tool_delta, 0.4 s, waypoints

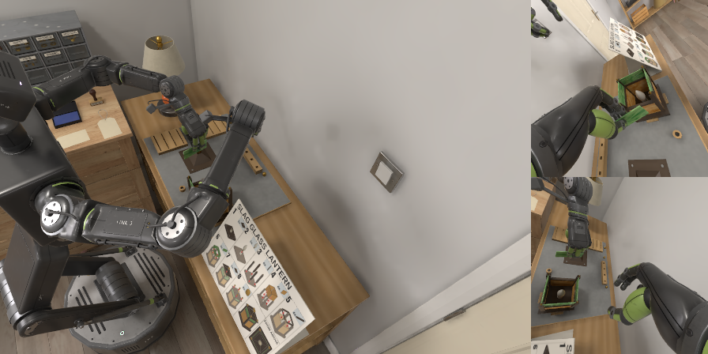R -15 697 676, -1 100 1, 1 -1 100, 41, tips 15 19 124, 24 75 126, 6 75 125, -10 41 66, -22 39 59. L -190 881 820, 3 100 -4, -72 5 69, 0, tips 15 -40 123, 24 -52 125, 5 -53 125, -10 -41 58, -21 -38 54. Base. Camera 1130, 6 78 62, 100 -8 0

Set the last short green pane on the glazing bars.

R499499501500500500501t500500500i500501500r500500500l501500499 L523442513501500532500t502485494i498509496m500507497r500500499l501500500 B500500500
